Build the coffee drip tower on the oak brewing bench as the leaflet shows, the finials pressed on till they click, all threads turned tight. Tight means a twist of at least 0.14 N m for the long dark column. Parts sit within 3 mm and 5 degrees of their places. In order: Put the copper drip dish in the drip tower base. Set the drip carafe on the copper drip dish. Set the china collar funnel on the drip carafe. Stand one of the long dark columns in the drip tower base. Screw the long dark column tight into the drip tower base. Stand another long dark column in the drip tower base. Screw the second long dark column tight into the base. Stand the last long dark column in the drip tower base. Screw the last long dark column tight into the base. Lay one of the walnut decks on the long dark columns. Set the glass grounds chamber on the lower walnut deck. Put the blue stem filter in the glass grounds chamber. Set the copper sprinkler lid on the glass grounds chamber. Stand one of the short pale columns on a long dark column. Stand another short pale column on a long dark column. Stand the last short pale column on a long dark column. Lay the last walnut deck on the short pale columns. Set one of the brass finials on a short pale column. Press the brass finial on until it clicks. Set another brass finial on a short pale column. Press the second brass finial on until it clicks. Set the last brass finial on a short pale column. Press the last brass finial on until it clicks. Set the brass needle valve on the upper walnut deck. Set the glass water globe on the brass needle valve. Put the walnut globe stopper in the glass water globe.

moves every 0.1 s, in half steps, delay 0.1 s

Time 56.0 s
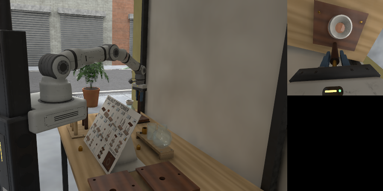C513 R496610685501600500429500570025e450518611

hold
hold
hold
R497498501500528500500
R497498501500574500500
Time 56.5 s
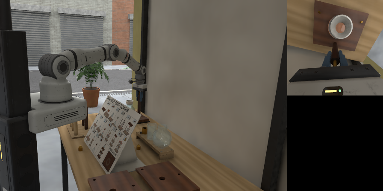C513 R496610685501600500429500571023e450518611

R497498501500608500500
R497498501500618500500
R497498501500620500500
R497498501500620500500
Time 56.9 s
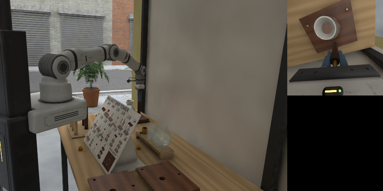C513 R496610685501600500484500599023e450518611

R497498501500620500500
R499498502500620500500
R499498502500620500500
R499498502500620500500
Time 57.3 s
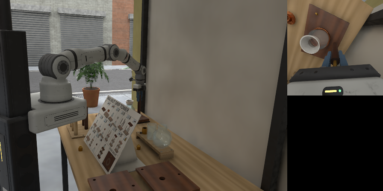C513 R496610685500600500571500571023e450518611

R499498502500618500500
R499498502501620498500
R499498502501620498500
R499498502500620500500
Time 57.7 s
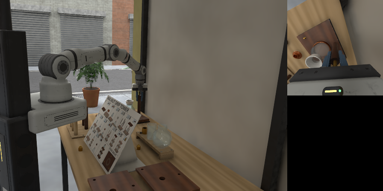C513 R496610685501600500600499495023e450518611

R499498502500620500500
R499498502500620500500
R499498502500620500500
R501498503500620500500
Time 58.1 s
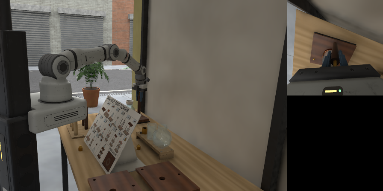C513 R496610685500600500563500422023e450518611

R501498503500620500500
R499496502501620498500
R499496502501620498500
R502496501500618500500
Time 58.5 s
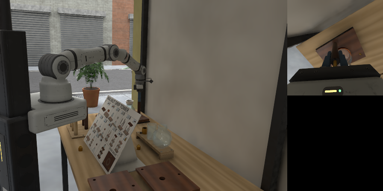C513 R496610685500600500484500401023e450518611

R500496500500618500500
R500496500500618500500
R500496500500618500500
R500496500501618498500
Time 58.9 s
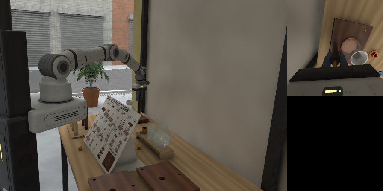C513 R496610685500600500416500445023e450518611

R500496500501620498500
R500496500500618500510
R500496500500590500508
R500496500500544500500
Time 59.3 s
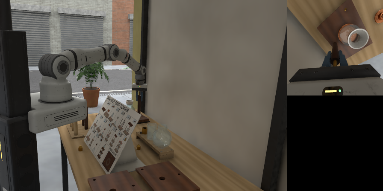C513 R496610685500600500403500525023e450518611

hold
R498502499
R498502499500472500500
R498500499500426500500
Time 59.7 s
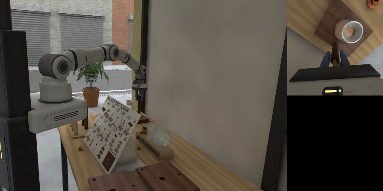C513 R496610685500600500406500535031e450518611

R500498500500392500500
R500500500500382500500
R500500500500382500500
R500500500500382500500
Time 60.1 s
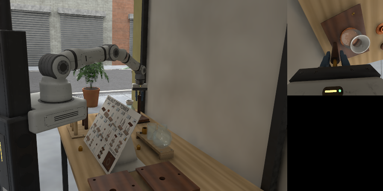C513 R496610686500600500404500471031e450518611

R500498500500382500500
R499500497500382500500
R499498497500382500500
R500498500500382500500
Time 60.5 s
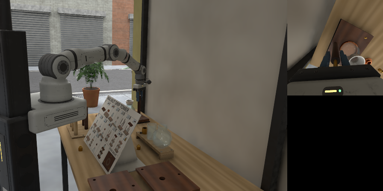C513 R496610685501600501467501406031e450518611

R500500500500382500500
R500500500500382500500
R500498500500382500500
R500498500498382499500
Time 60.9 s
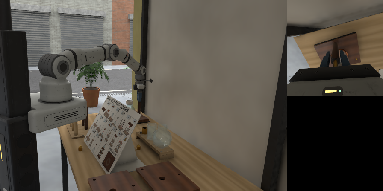C513 R496610685501600501538501408031e450518611

R498500499498382499500
R498500499500382500500
R501500498500382500500
R501500498500382500500
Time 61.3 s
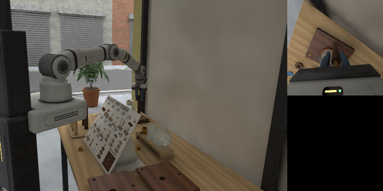C513 R496610686501600501594500467031e450518611

R500500500498382499500
R500498500500382500500
R500498500500382500500
R500498500500382500500
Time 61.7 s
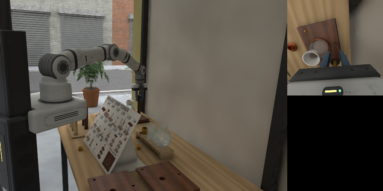C513 R496610685500600501582499557031e450518611

R500500500498382499500
R498500499500382500500
R500500500500382500500
R500498500500382500500
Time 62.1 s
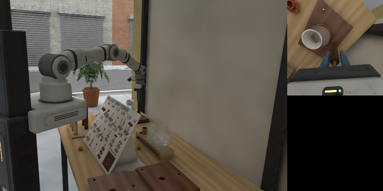C513 R496610685500600501513499599031e450518611

R500500500500382500500
R500500500500382500500
R501500498500410500500
R500498500500456500500
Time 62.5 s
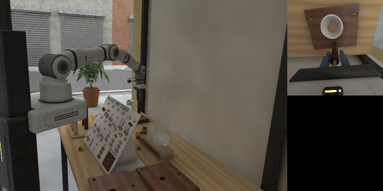C513 R496610685501600500436500577031e450518611

R500498500500488500500
hold
R498500499500500500486
hold
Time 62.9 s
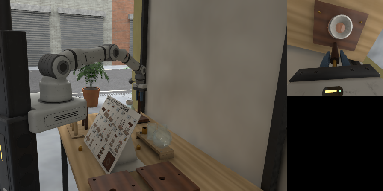C513 R496610685501600500428500570031e450518611

hold
hold
hold
hold
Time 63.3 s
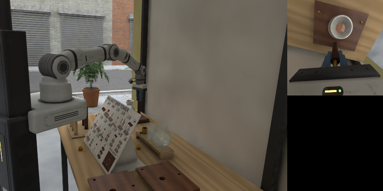C513 R496610685501600500428500570023e450518611

hold
R499500502500530500500
R499500502500574500500
R499500502500608500500
R499500502500618500500
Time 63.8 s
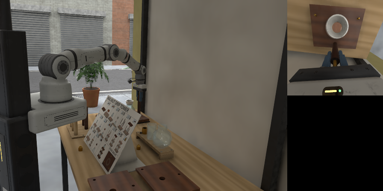C513 R496610685500600500454500589023e450518611

R499500502500620500500
R499500502500620500500
R499498502500620500500
R499498502500620500500
